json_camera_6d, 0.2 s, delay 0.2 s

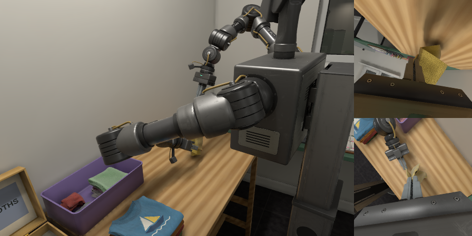R 103 -94 1116, -28 95 15, -52 -28 81, 3. L 85 143 1119, 68 30 67, -67 -14 73, 3. Base. Camera 662, -4 -93 -37
{"right": {"position": [0.103, -0.094, 1.116], "rotation": [-0.807, -0.146, -0.572, -0.520, -0.285, 0.806], "gripper": 0.003}, "left": {"position": [0.085, 0.143, 1.119], "rotation": [-0.309, 0.945, -0.107, -0.667, -0.135, 0.733], "gripper": 0.003}, "base": [0.000, 0.000, 0.000]}

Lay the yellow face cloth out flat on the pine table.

{"right": {"position": [0.117, -0.096, 1.112], "rotation": [-0.921, -0.212, -0.326, -0.241, -0.347, 0.906], "gripper": 0.004}, "left": {"position": [0.078, 0.137, 1.087], "rotation": [-0.366, 0.910, -0.193, -0.685, -0.123, 0.718], "gripper": 0.004}, "base": [0.000, 0.000, 0.000]}
